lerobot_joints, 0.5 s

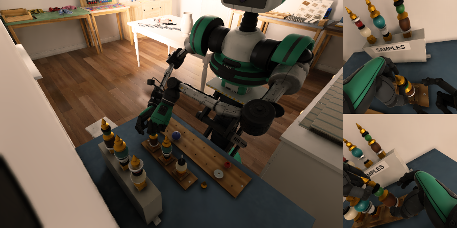R joints -1 49 -27 111 21 -7 98, 479 -132 82, 32 88 -34, 94 -35 -1, 57, tips 15 11 125, 24 83 125, 6 82 125, -10 40 66, -21 39 60. L joints 75 11 -87 97 30 -94 117, 495 -80 137, 15 -22 -96, -87 -49 -3, 21, tips 17 -22 107, 17 -71 108, 6 -44 74, -10 -40 66, -22 -39 59. Torso joints 294. Base. Camera 797 381 702, -50 -56 -66, -75 66 1
{"right_j1.pos": -1.1, "right_j2.pos": 49.0, "right_j3.pos": -26.7, "right_j4.pos": 110.7, "right_j5.pos": 20.5, "right_j6.pos": -7.0, "right_j7.pos": 97.7, "right_grip.pos": 59, "right_thumb_x.pos": 15.4, "right_thumb_y.pos": 10.7, "right_thumb_z.pos": 124.5, "right_index_x.pos": 24.0, "right_index_y.pos": 82.7, "right_index_z.pos": 125.1, "right_middle_x.pos": 6.5, "right_middle_y.pos": 82.5, "right_middle_z.pos": 125.4, "right_ring_x.pos": -10.1, "right_ring_y.pos": 39.9, "right_ring_z.pos": 65.8, "right_little_x.pos": -21.2, "right_little_y.pos": 38.8, "right_little_z.pos": 59.9, "left_j1.pos": 75.2, "left_j2.pos": 11.4, "left_j3.pos": -87.0, "left_j4.pos": 96.7, "left_j5.pos": 30.2, "left_j6.pos": -93.9, "left_j7.pos": 116.9, "left_grip.pos": 22, "left_thumb_x.pos": 16.9, "left_thumb_y.pos": -21.9, "left_thumb_z.pos": 106.9, "left_index_x.pos": 16.7, "left_index_y.pos": -71.5, "left_index_z.pos": 107.7, "left_middle_x.pos": 6.2, "left_middle_y.pos": -43.6, "left_middle_z.pos": 74.2, "left_ring_x.pos": -9.8, "left_ring_y.pos": -40.0, "left_ring_z.pos": 65.7, "left_little_x.pos": -21.6, "left_little_y.pos": -39.3, "left_little_z.pos": 59.2, "t1.pos": 293.8, "forward.pos": 0.0, "left.pos": 0.0, "turn_left.pos": 0.0}

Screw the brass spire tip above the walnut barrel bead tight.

{"right_j1.pos": 1.6, "right_j2.pos": 43.8, "right_j3.pos": -29.0, "right_j4.pos": 108.4, "right_j5.pos": 18.8, "right_j6.pos": -8.9, "right_j7.pos": 95.8, "right_grip.pos": 59, "right_thumb_x.pos": 15.3, "right_thumb_y.pos": 10.4, "right_thumb_z.pos": 124.6, "right_index_x.pos": 24.0, "right_index_y.pos": 82.7, "right_index_z.pos": 125.1, "right_middle_x.pos": 6.5, "right_middle_y.pos": 82.6, "right_middle_z.pos": 125.4, "right_ring_x.pos": -10.2, "right_ring_y.pos": 40.0, "right_ring_z.pos": 65.6, "right_little_x.pos": -20.9, "right_little_y.pos": 38.7, "right_little_z.pos": 59.8, "left_j1.pos": 75.1, "left_j2.pos": 11.4, "left_j3.pos": -87.1, "left_j4.pos": 96.6, "left_j5.pos": 30.2, "left_j6.pos": -93.9, "left_j7.pos": 116.8, "left_grip.pos": 13, "left_thumb_x.pos": 16.9, "left_thumb_y.pos": -26.9, "left_thumb_z.pos": 105.9, "left_index_x.pos": 16.9, "left_index_y.pos": -64.5, "left_index_z.pos": 107.7, "left_middle_x.pos": 6.2, "left_middle_y.pos": -43.7, "left_middle_z.pos": 74.3, "left_ring_x.pos": -9.9, "left_ring_y.pos": -40.1, "left_ring_z.pos": 65.4, "left_little_x.pos": -21.4, "left_little_y.pos": -39.3, "left_little_z.pos": 59.3, "t1.pos": 293.7, "forward.pos": 0.2, "left.pos": 0.0, "turn_left.pos": 0.0}
